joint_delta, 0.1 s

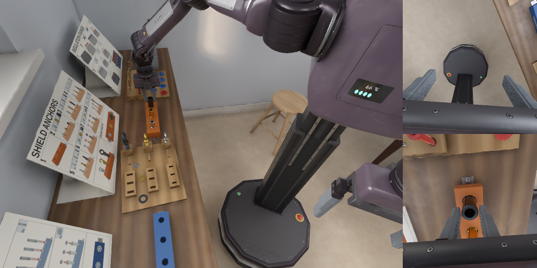R joints 82 116 -146 60 -32 30 13, -58 -733 87, 0 0 -100, -58 82 0, 30. L joints 153 -1 -131 115 -27 43 -154, 375 -19 385, 0 0 -100, 0 -100 0, 110. Torso joints 821. Base. Camera 593 -226 730, -63 -22 -75, -39 92 5

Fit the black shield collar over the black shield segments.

R501500499500501500500508 B500500500
